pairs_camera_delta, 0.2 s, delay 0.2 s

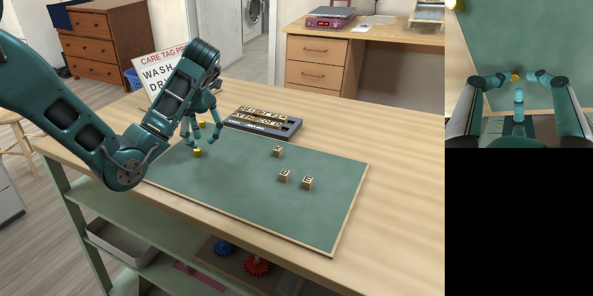R -57 -24 829, 7 83 55, 41 48 -78, 32, tips 0 -24 153, 21 12 152, -21 12 152. Base. Camera 494, -6 -83 -55

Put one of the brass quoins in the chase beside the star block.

position x=-9 y=+5 z=+0 rotation rx=-0.3 ry=-0.9 rz=+0.1 grip=+1 thumb thumb_x=+0 thumb_y=+0 thumb_z=+0 index index_x=+0 index_y=+0 index_z=+0 middle middle_x=+0 middle_y=+0 middle_z=+0
